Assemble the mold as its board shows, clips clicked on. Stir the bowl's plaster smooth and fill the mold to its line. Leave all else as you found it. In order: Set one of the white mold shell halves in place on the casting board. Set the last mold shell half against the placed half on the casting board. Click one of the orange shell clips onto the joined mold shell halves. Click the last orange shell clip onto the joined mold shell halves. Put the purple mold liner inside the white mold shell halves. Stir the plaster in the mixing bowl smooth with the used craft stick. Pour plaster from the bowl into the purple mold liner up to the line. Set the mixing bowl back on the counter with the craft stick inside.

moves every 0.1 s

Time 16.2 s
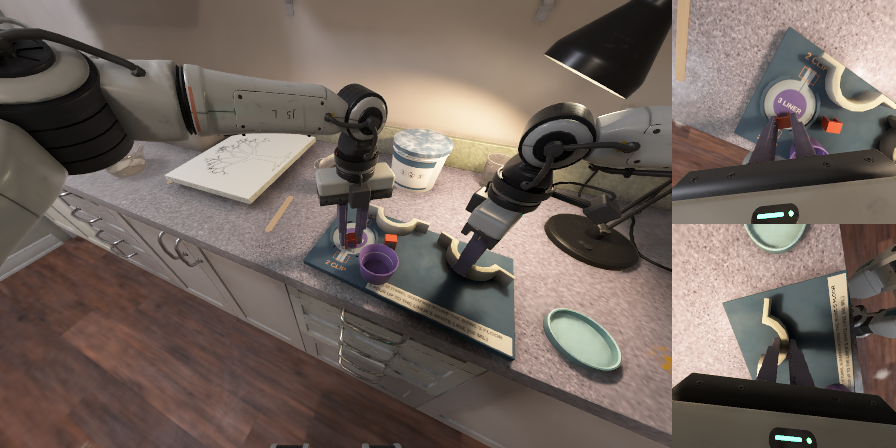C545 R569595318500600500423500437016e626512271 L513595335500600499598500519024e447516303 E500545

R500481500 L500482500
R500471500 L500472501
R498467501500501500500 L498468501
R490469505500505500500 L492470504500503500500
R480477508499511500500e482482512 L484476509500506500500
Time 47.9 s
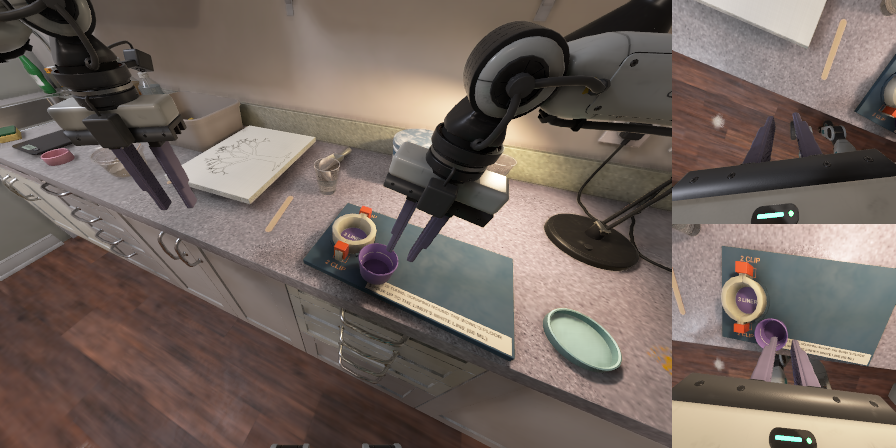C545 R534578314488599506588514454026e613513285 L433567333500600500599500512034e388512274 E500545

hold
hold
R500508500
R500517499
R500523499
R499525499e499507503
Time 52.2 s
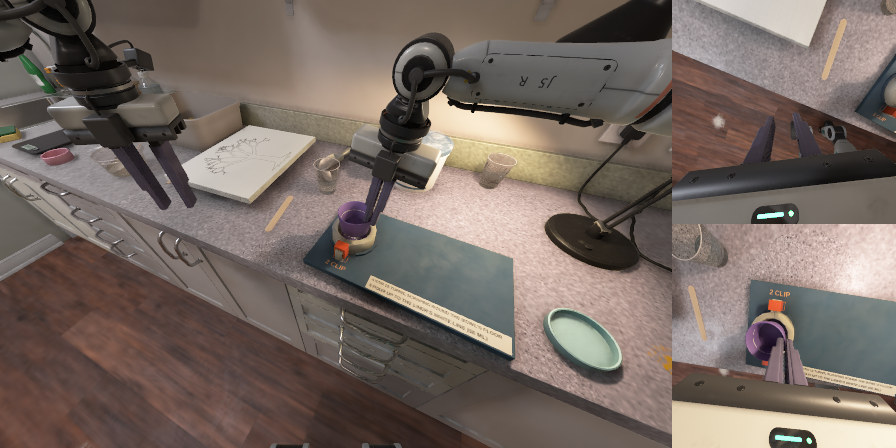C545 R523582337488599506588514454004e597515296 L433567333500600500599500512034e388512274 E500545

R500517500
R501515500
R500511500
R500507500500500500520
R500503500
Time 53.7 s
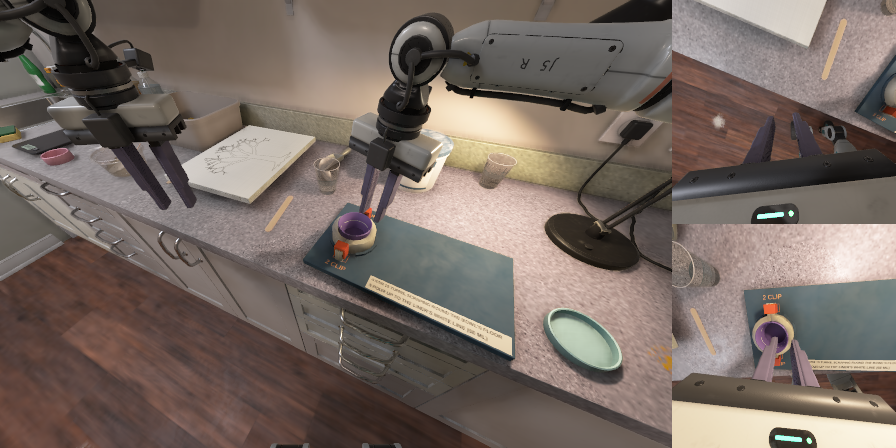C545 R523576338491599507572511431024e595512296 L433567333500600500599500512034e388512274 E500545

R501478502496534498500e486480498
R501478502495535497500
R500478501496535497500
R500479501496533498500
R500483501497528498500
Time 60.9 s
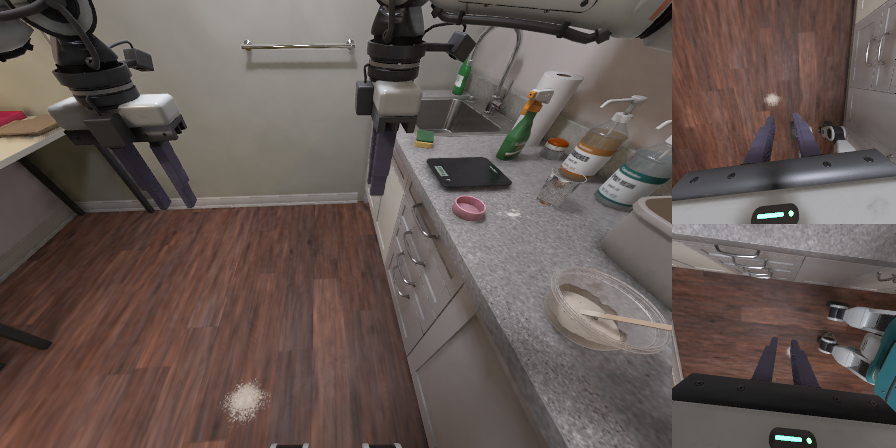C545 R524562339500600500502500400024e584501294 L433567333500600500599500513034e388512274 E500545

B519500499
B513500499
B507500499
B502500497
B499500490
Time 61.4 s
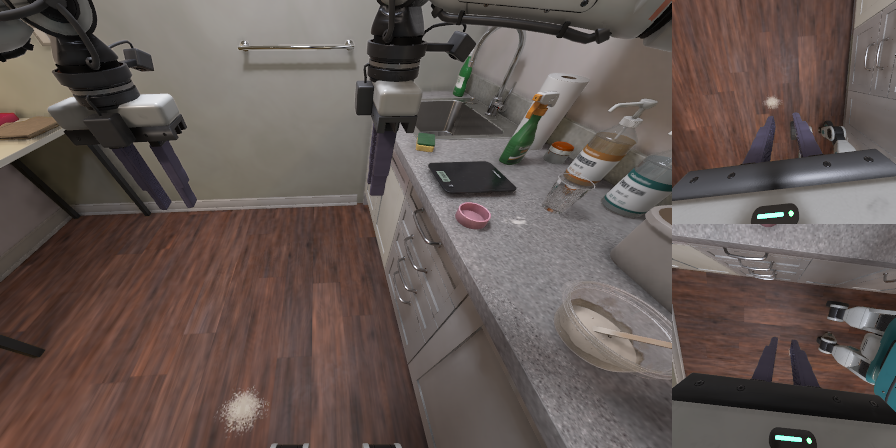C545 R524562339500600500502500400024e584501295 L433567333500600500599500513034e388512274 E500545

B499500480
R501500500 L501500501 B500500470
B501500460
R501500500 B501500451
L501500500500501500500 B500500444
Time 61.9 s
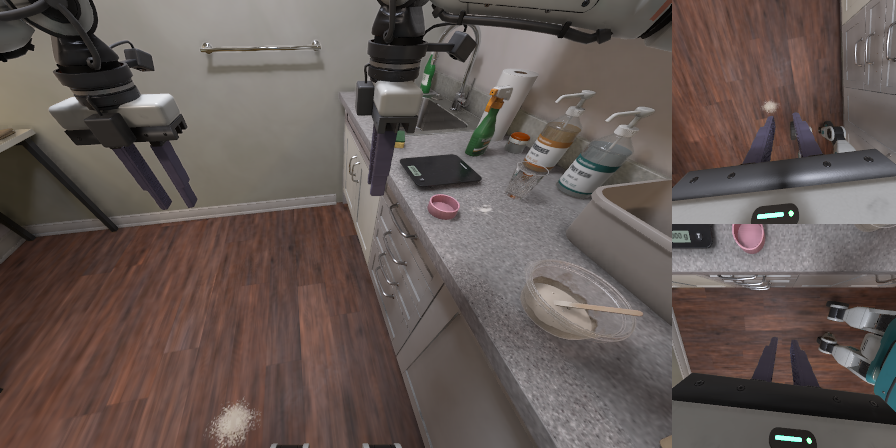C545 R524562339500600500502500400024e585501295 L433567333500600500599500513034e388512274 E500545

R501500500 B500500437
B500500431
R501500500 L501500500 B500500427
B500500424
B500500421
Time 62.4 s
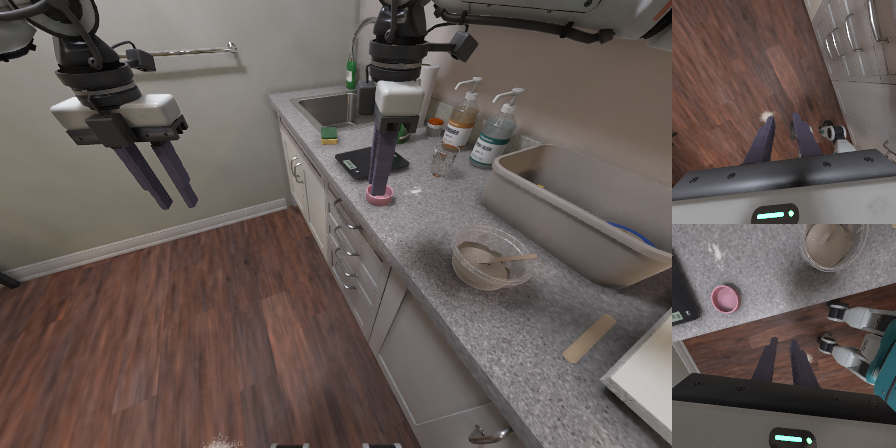C545 R524562339500600500502500400024e585501295 L434567333500600500599500512034e388512275 E500545

B500500420
B500500421
B500500424
B500500427
B500500432
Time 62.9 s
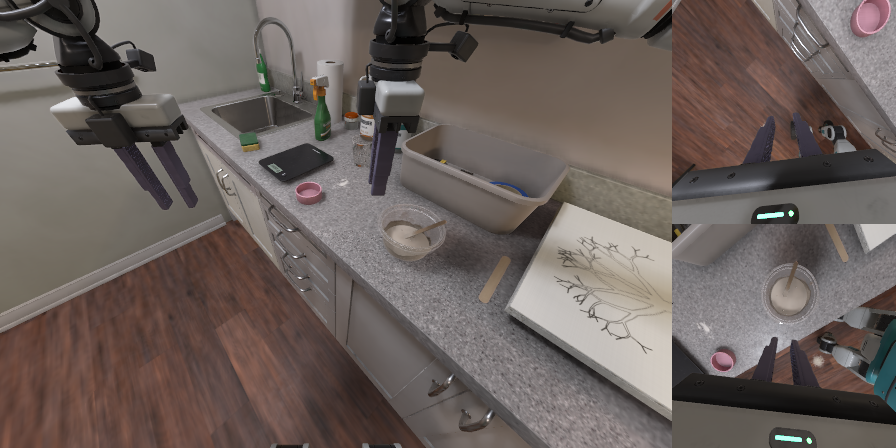C545 R524562339500600500502500400024e585501295 L434567333500600500599500512034e388512275 E500545

B500500437
B500500444
R499500500 B500500452
B500500461
L499500500 B500500470
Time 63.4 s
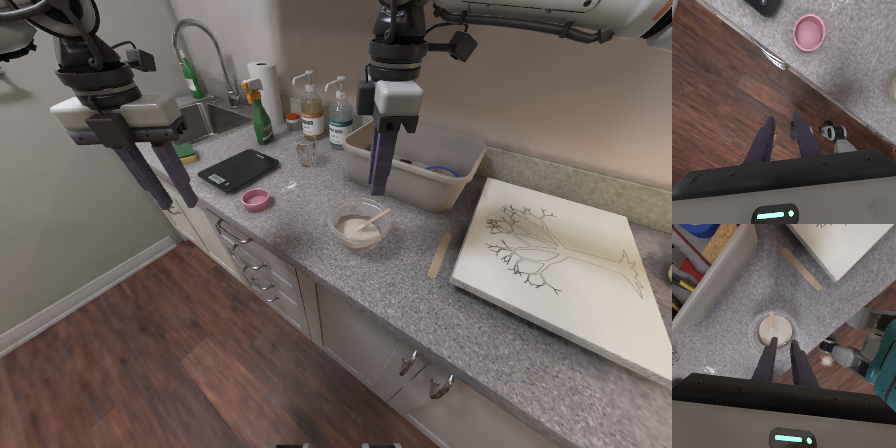C545 R524562339500600500502500400024e585501295 L434567333500600500599500512034e388512275 E500545

B500500480
R499500500 B500500490
L498500499
R499500500
hold
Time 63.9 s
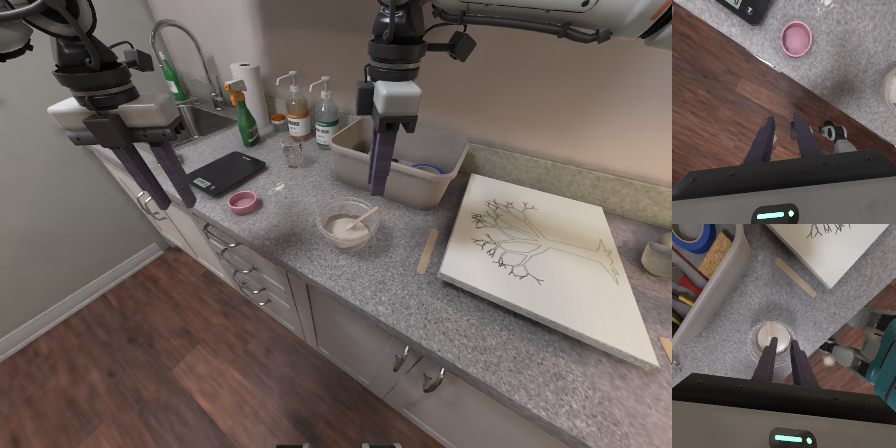C545 R524562339500600500502500400024e584501295 L433567333500600500599500512034e388512274 E500545

hold
R501501501
R503507506500499503500
R506514512500498507500
R509521518500497510500
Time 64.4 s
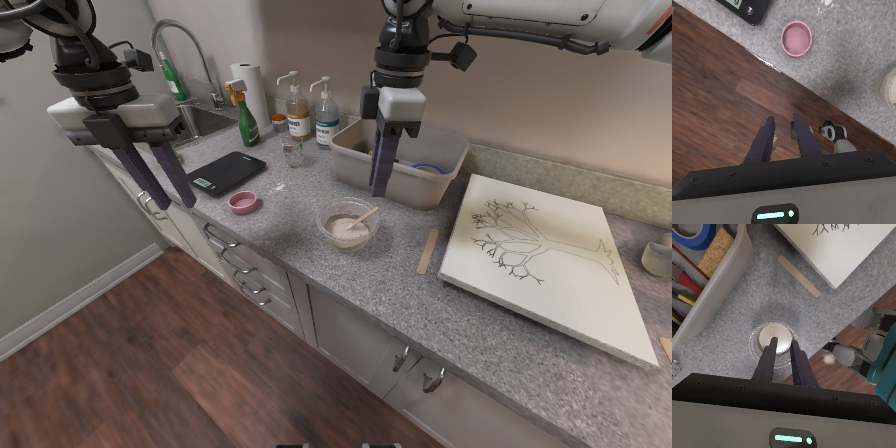C545 R525565341495600500503500400024e587504295 L433567333500600500599500512034e388512274 E500545

R511524520501497511500
R510522519501497510500
R508517515501498508500
R504509508500499505500
hold
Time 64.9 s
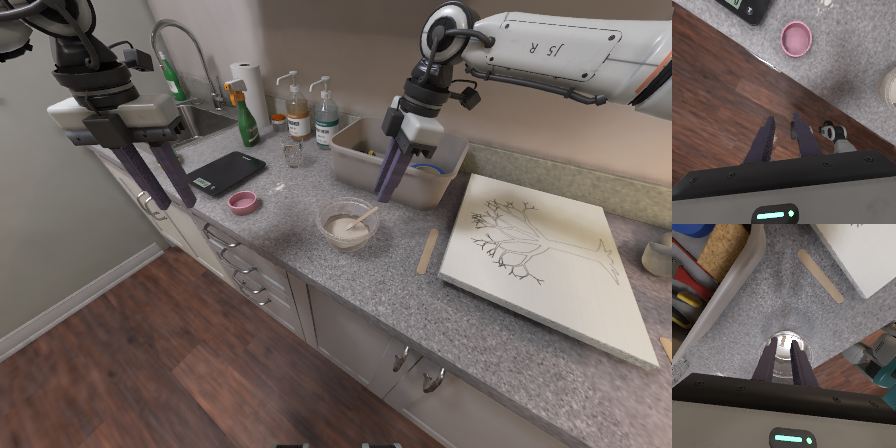C545 R529575350479598500508502400024e596514296 L433567333500600500599500512034e388512274 E500545

hold
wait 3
R500500500
hold
hold
R500503500
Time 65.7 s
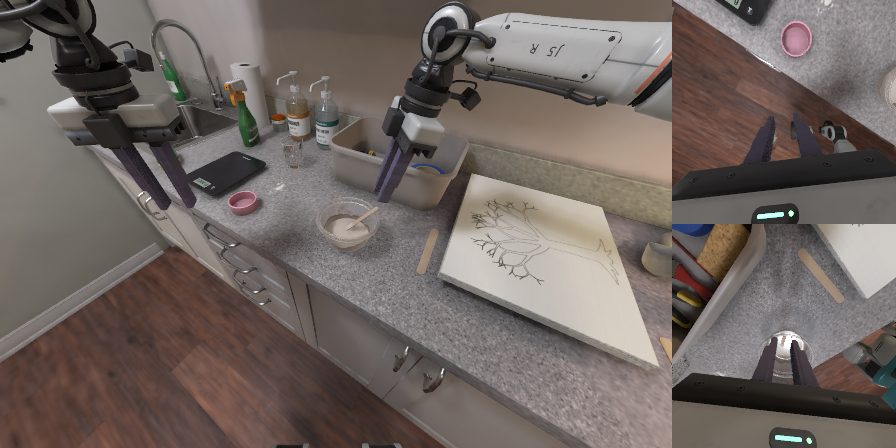C545 R529575350479598500508502400024e596514296 L433567333500600500599500512034e388512274 E500545

R500507500500501500500
R501511500
R501512500501501500500
R500511500
R499511500
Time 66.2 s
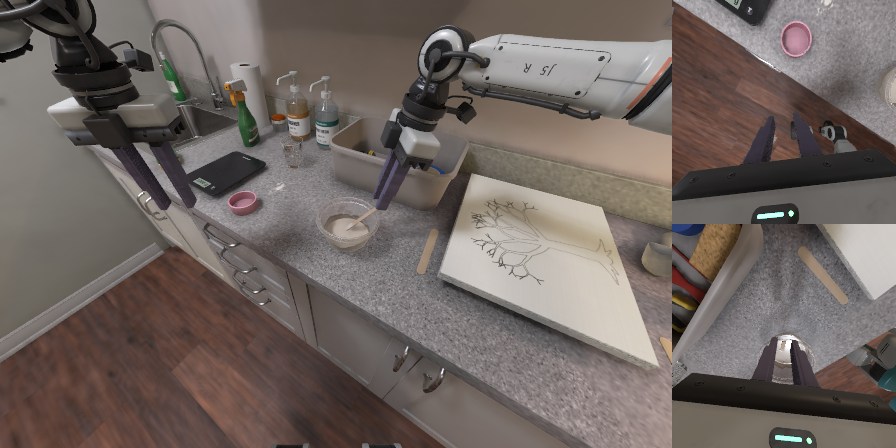C545 R529580350479598501506503400024e597516296 L433567333500600500599500512034e388512274 E500545

R499511500
R499509500
R499507500
R499506500
hold
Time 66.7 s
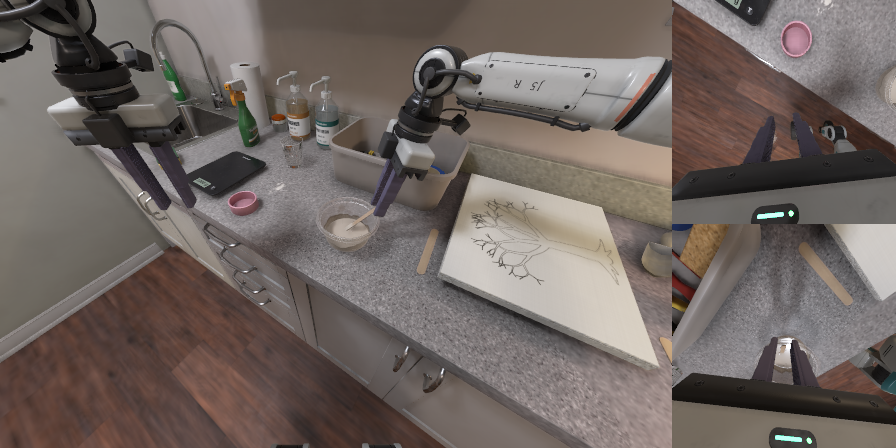C545 R529585350479598501506503400024e597518297 L433567333500600500599500512034e388512274 E500545

hold
R500500500500500500476
hold
hold
hold
hold
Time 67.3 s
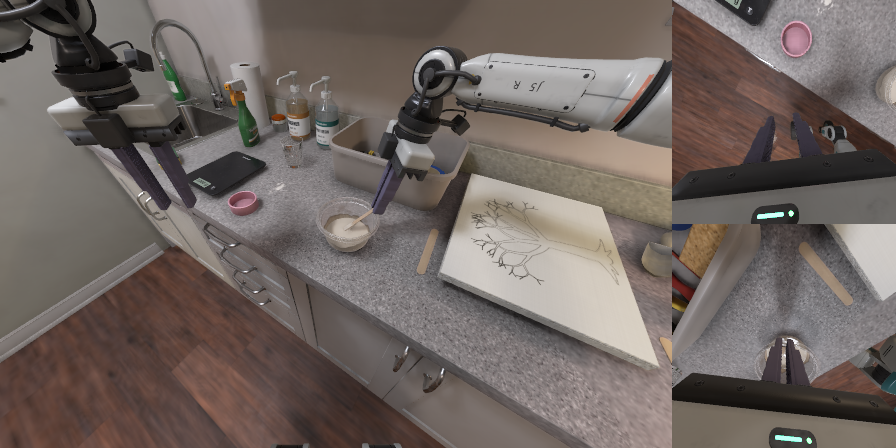C545 R529585350479598501506503400008e597518297 L433567333500600500599500512034e388512274 E500545

hold
hold
hold
hold
hold
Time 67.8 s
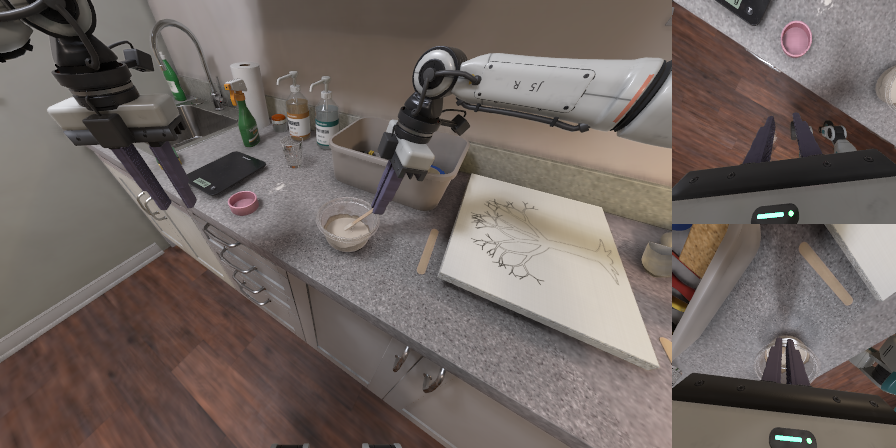C545 R529585350479598501506503400008e597518297 L433567333500600500599500512034e388512274 E500545

hold
R498495497500504494500
R496491494500509487500
R493488492499513483500
R493488491498517482500e458477505
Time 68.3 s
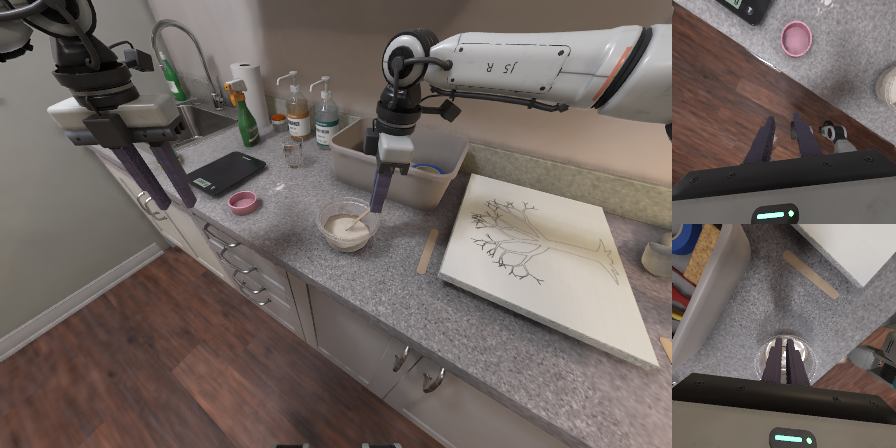C545 R527581347498600502491501400008e589512298 L433567333500600500599500512034e388512274 E500545

R494490490498522486500
R495494489498526491500
R496498489498528495500
R496500489499529498500
R495499490500529499500
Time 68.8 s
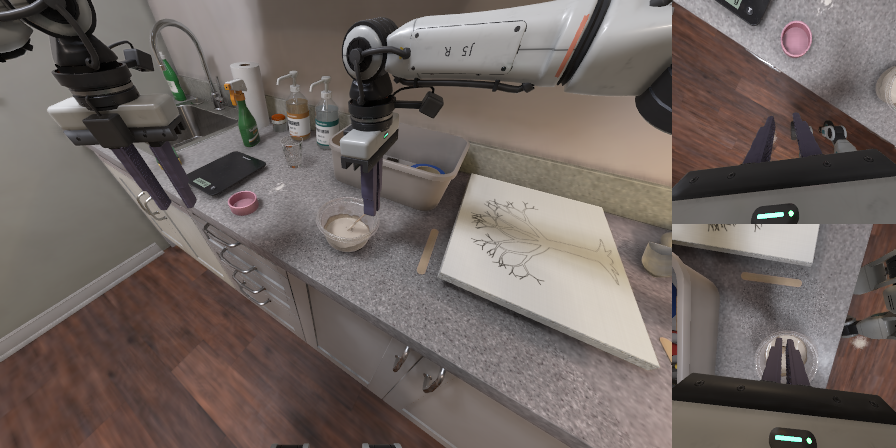C545 R524579341511599495444502417008e577507299 L433567333500600500599500512034e388512274 E500545

R495499490499529499500
R494499491499530499500
R493499493499530500500
R492499494498529500500
R491500494498529500500e494496499 L502500500
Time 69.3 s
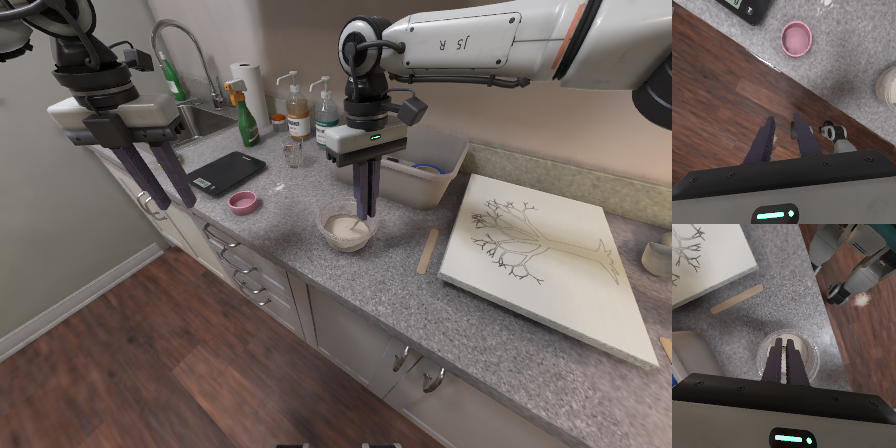C545 R520578337507599487409501459008e575505299 L433567333500600500599500512034e388512274 E500545

R490500495499530499500 L513503502500500498500
R491499496499530499500 L527506504500500497500
R491499497499530500500 L541508507501500495500
R491500499499530501500 L550510508501500494500
R490500501498529501500 L554511508501500493500
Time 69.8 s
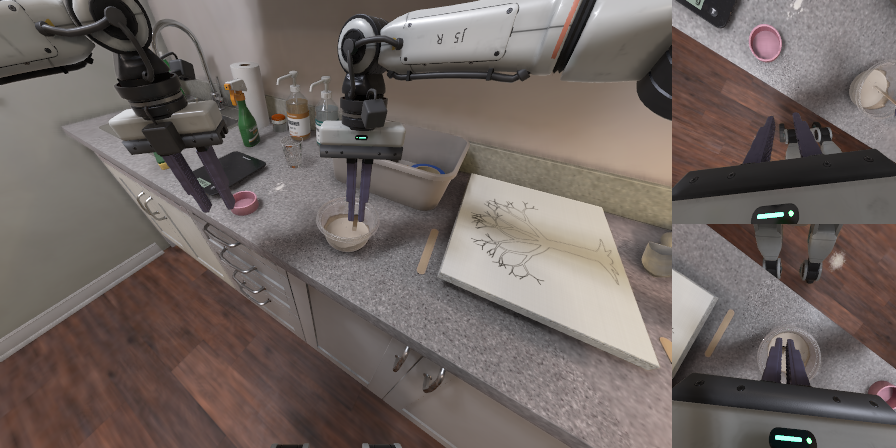C545 R515578335499599483401501515008e573504298 L453571336508600501599492512034e394513281 E500545

R490499502498529501500 L555511509501500492500e522501520
R491499502498529501500 L555511509501500492500e523501519
R493499503497529502500 L555511508501500493500e525503519
R497498507493528505500 L554511509501500493500e526505519
R500496510491526508500 L552511509501500493500
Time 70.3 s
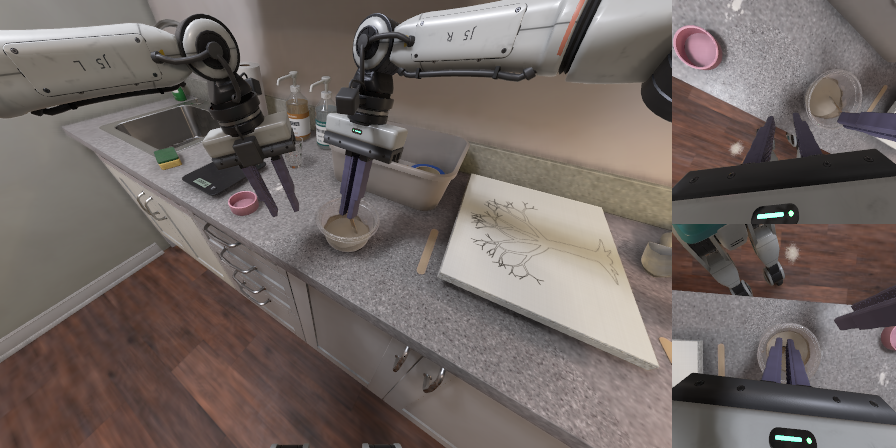C545 R512577338483596479423501564008e574504298 L483578341521598502597479512034e408514292 E500545

R503496511490525511500 L544508508501500494500
R506496511490525512500 L533506505501500495500
R508497510491525513500 L518503503
R509497510493525514500 L505501501
R511498507494524515500
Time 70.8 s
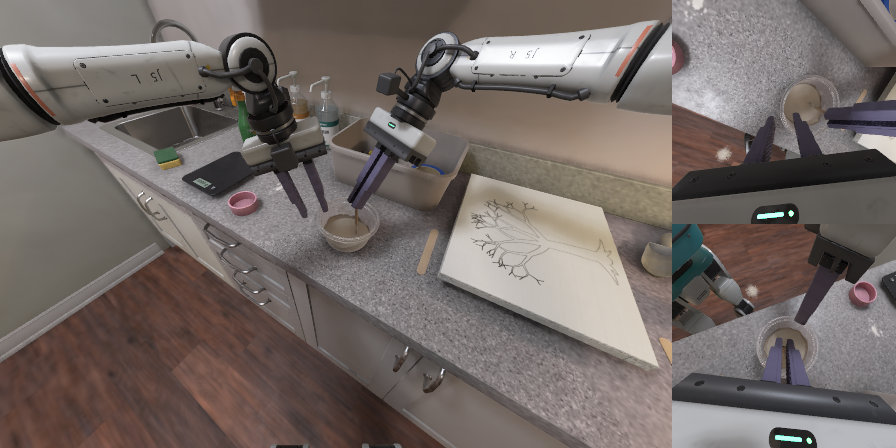C545 R516575343451585480462500592008e590510297 L495580343526596503596474512034e416516297 E500545

R513499505495524515500
R513500504497522514500
R511501503498519512500e536506479
R507503502498513508500
R504504501499507504500
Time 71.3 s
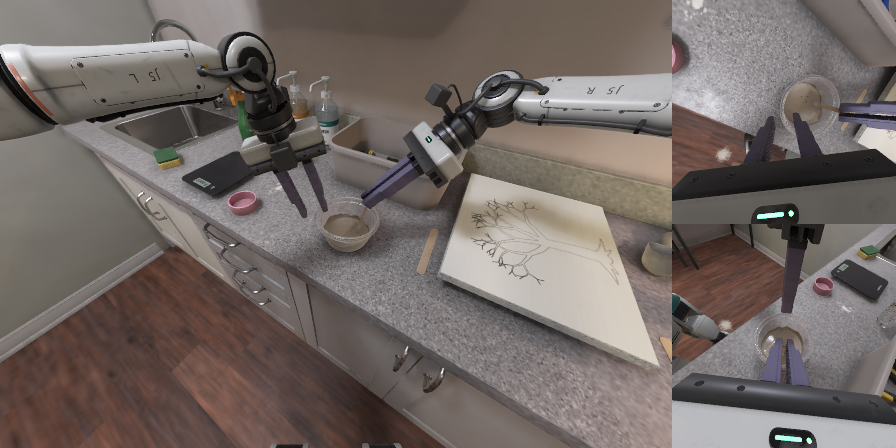C545 R521576345429571497495500600008e611514287 L494580343526596503596474512034e415516297 E500545

R502505500
R501506500500500500500
hold
hold
hold
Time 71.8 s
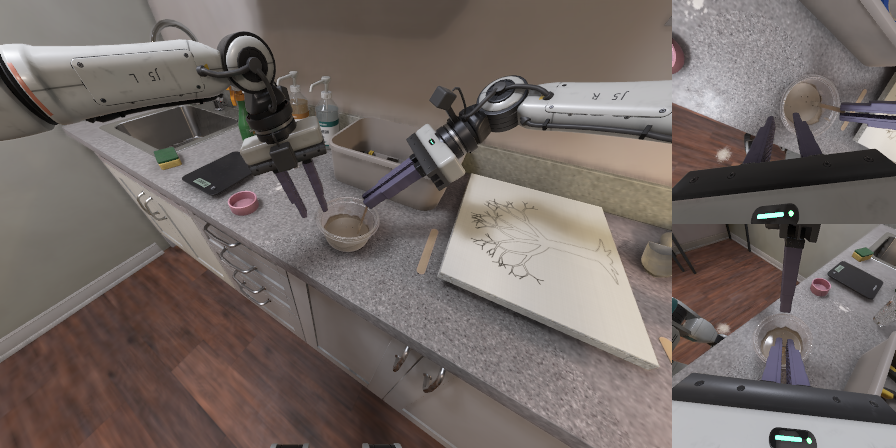C545 R521576346428569498497500600008e612515287 L494580343526596503596474512034e416516297 E500545

hold
hold
R500502500 L502505501
R500499500 L503511501
L504517501
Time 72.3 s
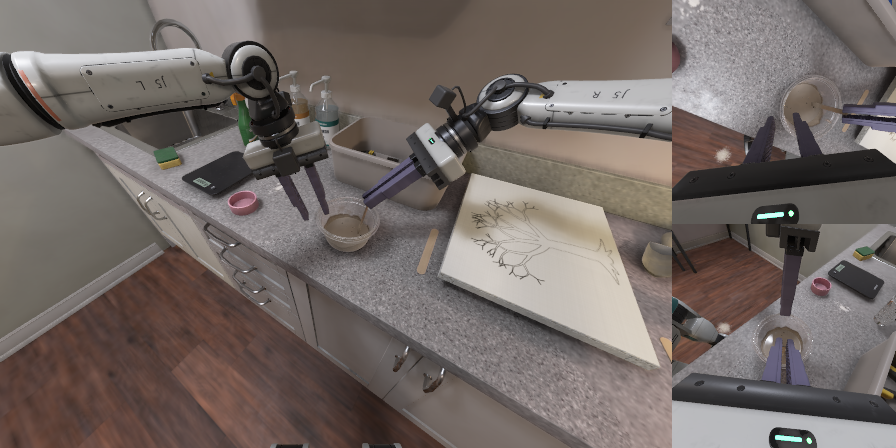C545 R521575345429570497496500600008e612515286 L495583343526596503596474512034e416517297 E500545

L505520500
R500499500 L506520501
L506518501
L504514501
L502509500
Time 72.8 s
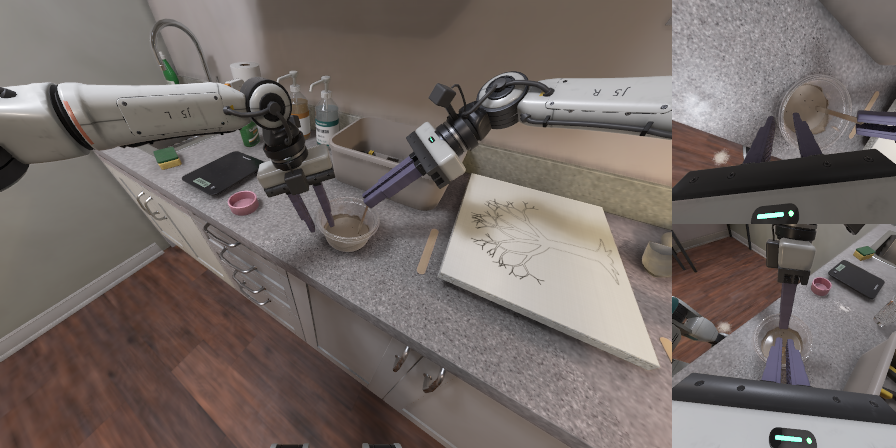C545 R521575345429570497496500600008e612515287 L498592343526596503596474512034e418522299 E500545

hold
L500501500
hold
L500501500500500500466
hold
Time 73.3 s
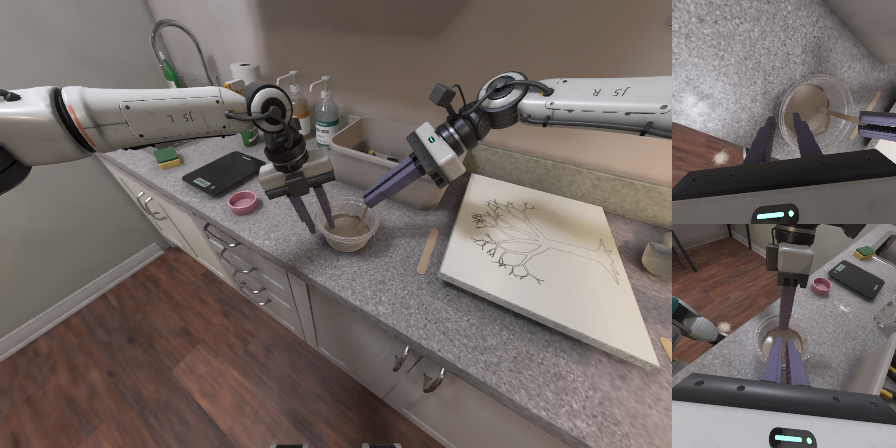C545 R521575345429570497496500600008e612515287 L498593343526596503596474512034e418522299 E500545

hold
hold
hold
hold
hold
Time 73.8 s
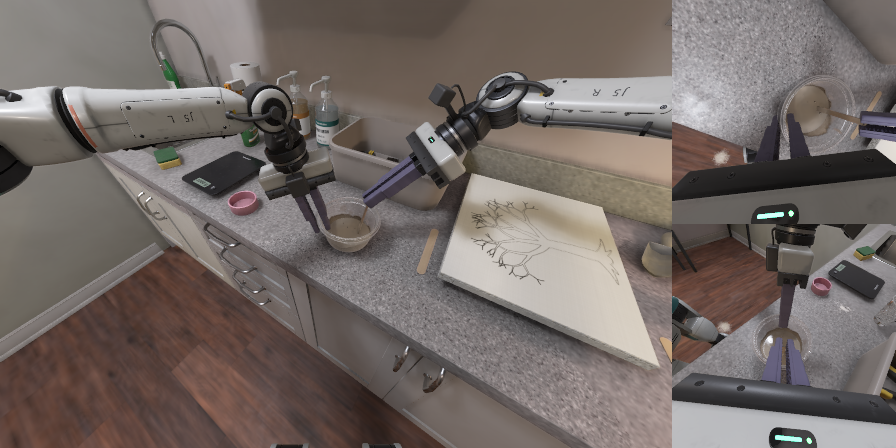C545 R521575345429570497496500600008e612515287 L498593343526597503596474512014e418522299 E500545

hold
hold
hold
hold
R495500515
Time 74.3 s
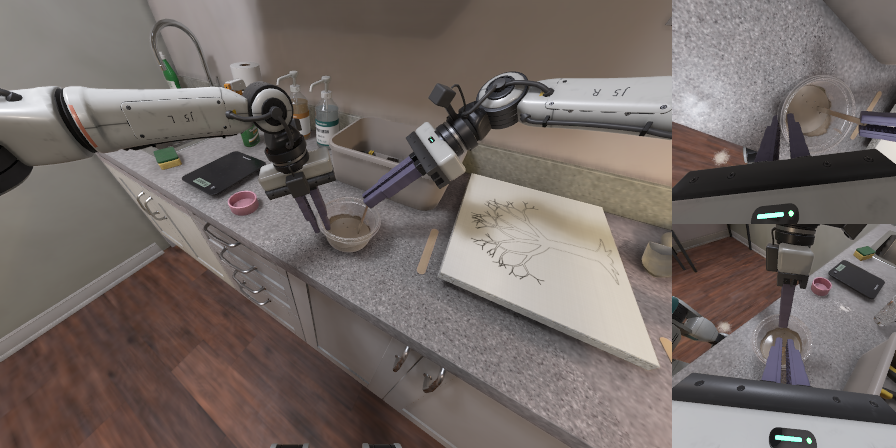C545 R521575346429570497496500600008e612515287 L498593343526597503596474512014e418522300 E500545

R489499527
R475500516
R466500495
R474500474
R491499462
